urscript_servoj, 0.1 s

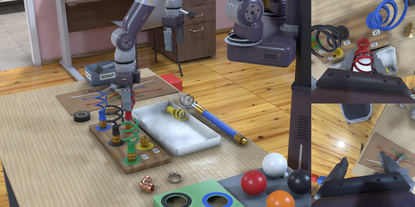R joints -31 32 17 96 0 36 31, 412 27 178, 0 0 -100, 0 100 0, 94. L joints 49 30 43 70 1 38 155, 346 512 118, 0 -2 -100, 41 -91 1, 49. Torso joints 763. Camera -512 1854 803, 45 -80 -40, -88 -47 -4
servoj([-0.5475, 0.5501, 0.2933, 1.6726, -0.0010, 0.6257, 0.5478]) # right
rq_move(0) # right
servoj([0.8512, 0.5208, 0.7551, 1.2153, 0.0135, 0.6624, 2.6983]) # left
rq_move(122) # left
set_torso([0.763])

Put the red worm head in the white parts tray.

servoj([-0.5468, 0.5509, 0.2933, 1.6719, -0.0010, 0.6258, 0.5476]) # right
servoj([0.8489, 0.5124, 0.7566, 1.2232, 0.0011, 0.6516, 2.9282]) # left
rq_move(138) # left
